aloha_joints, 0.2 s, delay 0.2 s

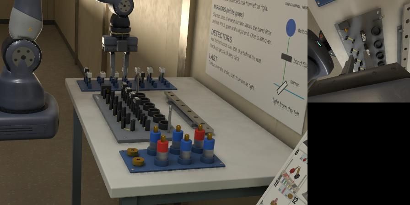R joints -5 12 110 -1 57 96, 378 27 122, 1 -1 -100, 100 0 1, 31. Torso joints 484. Base. Camera 37 -1519 505, 28 91 -29, 96 -27 6
[-0.090, 0.217, 1.919, -0.012, 0.997, 1.667, 0.28, 0.484, 0.000, 0.000, 0.000]

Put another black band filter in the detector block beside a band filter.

[-0.415, 0.228, 1.909, -0.006, 0.997, 1.990, 0.28, 0.484, 0.000, 0.000, 0.000]
